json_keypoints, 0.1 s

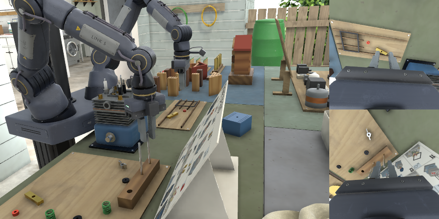R 534 -206 124, 0 0 -100, 43 90 0, 20. L 446 242 154, 0 0 -100, 22 -98 0, 26. Base. Camera 926 -806 462, -45 82 -34, 88 47 -5
{"right": {"points": [534.1, -205.8, 244.1, 525.4, -223.8, 124.1, 542.5, -187.8, 124.0]}, "left": {"points": [446.2, 242.3, 274.2, 451.0, 219.8, 154.2, 441.0, 264.7, 154.2]}, "base": [0.0, 0.0, 0.000]}

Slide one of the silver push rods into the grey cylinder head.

{"right": {"points": [534.0, -205.7, 243.6, 525.3, -223.8, 123.7, 542.3, -187.7, 123.6]}, "left": {"points": [446.3, 242.3, 274.1, 451.1, 219.9, 154.1, 441.0, 264.8, 154.1]}, "base": [0.0, 0.1, 0.000]}
